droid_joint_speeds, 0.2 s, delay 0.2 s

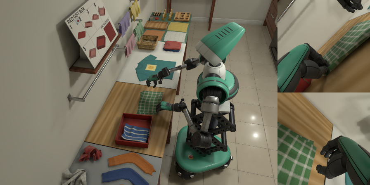R joints 40 33 -50 116 9 -90 55, 506 -111 74, 10 -10 -99, 99 -7 11, 28, tips 15 25 124, 21 69 125, 4 68 126, -12 69 122, -28 71 109. L joints 10 52 -60 132 -45 -62 78, 400 109 28, 58 1 -81, -80 18 -57, 0, tips 14 -43 124, 22 -50 125, 3 -51 126, -13 -47 122, -28 -49 110. Torso joints 256. Base. Camera 195 1247 1303, 22 -70 -68, -97 -25 -6

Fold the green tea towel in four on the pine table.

[0.18, -0.19, -0.05, -0.49, 0.10, 0.02, -0.04, 0.70, 0.000, 0.000, 0.000, 0.000, 0.000, 0.000, 0.000, 0.000, 0.000, 0.000, 0.000, 0.000, 0.000, 0.000, 0.000, 0.00, 0.00, 0.00, 0.00, -0.01, 0.00, 0.00, 1.00, 0.000, 0.000, 0.000, 0.000, 0.000, 0.000, 0.000, 0.000, 0.000, 0.000, 0.000, 0.000, 0.000, 0.000, 0.000, 0.002, 0.000, 0.000, 0.00]
